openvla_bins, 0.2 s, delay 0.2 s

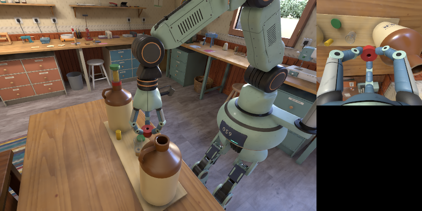R -36 77 522, -3 88 48, 7 48 -87, 33, tips 0 -25 144, 20 13 144, -22 13 145. Base. Camera 569, 4 -83 -55

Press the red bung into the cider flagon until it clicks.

142 121 92 131 129 127 33 128 128 128 128 128 128 128 128 128 128 128 128
